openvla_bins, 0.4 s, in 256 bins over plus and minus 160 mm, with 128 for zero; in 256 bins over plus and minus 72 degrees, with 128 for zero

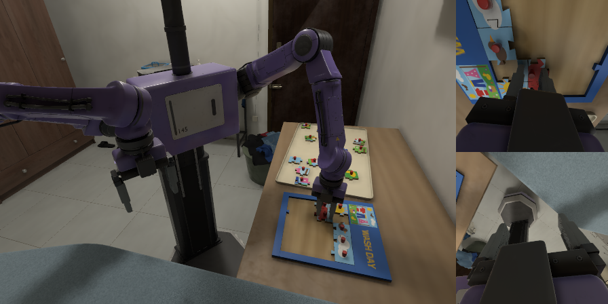R -171 96 564, 7 86 50, -84 32 -43, 94. L 326 202 846, 7 86 50, -86 -20 46, 30. Base. Camera 649, -7 -86 -50

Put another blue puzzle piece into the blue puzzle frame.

128 128 128 128 128 128 255 129 111 125 128 125 126 81 128 128 128
